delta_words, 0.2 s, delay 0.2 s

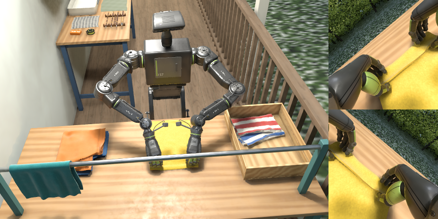R -67 1290 1030, 13 99 -10, 25 -13 -96, 27, tips 15 26 124, 21 68 125, 4 68 125, -13 68 122, -28 70 109. L 96 1291 1042, -12 99 -10, 14 12 98, 27, tips 15 -26 124, 21 -68 126, 4 -68 125, -13 -68 122, -28 -70 109. Base. Camera 2119, -2 66 75, 100 3 0

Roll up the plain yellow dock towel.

R left 1 down 1 away 3 tipaway 1 close 1t500500500m501501500r500500500l500500500 L right 1 away 3 tipaway 1 close 1t500500500i500500500m500500500r500500500l500500500
